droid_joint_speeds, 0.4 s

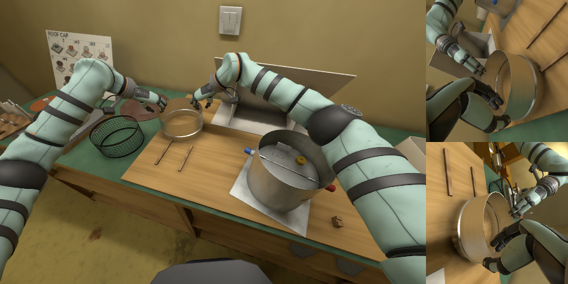R joints 94 33 -60 59 -99 68 98, 672 4 115, 42 4 -91, -10 100 0, 22, tips 13 22 105, 18 57 105, 4 57 106. L joints 70 47 -27 79 107 -88 -34, 656 181 116, 42 4 -91, -10 100 0, 19, tips 13 -24 104, 18 -55 105, 4 -56 105. Torso joints 181. Base. Head -4 36. Camera 188 -5 446, 66 -5 -75, -6 -100 1

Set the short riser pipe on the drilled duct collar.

[-0.09, -0.02, -0.01, 0.01, -0.01, -0.09, -0.01, 0.87, 0.000, 0.004, 0.003, 0.000, -0.011, 0.002, 0.000, -0.015, 0.002, -0.09, -0.03, -0.01, 0.01, -0.08, 0.08, -0.04, 0.89, -0.002, 0.006, 0.007, 0.000, 0.005, 0.005, 0.000, 0.015, 0.002, 0.000, 0.000, 0.000, 0.000, 0.00, 0.00]
